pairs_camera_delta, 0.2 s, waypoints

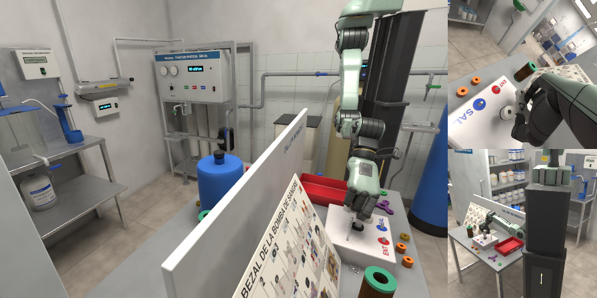R 405 196 677, -10 90 42, -36 36 -86, 15, tips 23 32 129, 24 78 131, 8 54 75, -14 52 67. Base. Camera 576, -5 -92 -38

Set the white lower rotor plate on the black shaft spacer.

position x=+1 y=+18 z=+8 rotation rx=+0.6 ry=-0.7 rz=+0.3 grip=-15 thumb thumb_x=+0 thumb_y=+7 thumb_z=-3 index index_x=+1 index_y=-10 index_z=-4 middle middle_x=+0 middle_y=-1 middle_z=+1 ring ring_x=+0 ring_y=+0 ring_z=+0 | base forward=+0 left=+0 turn_left=+0.0
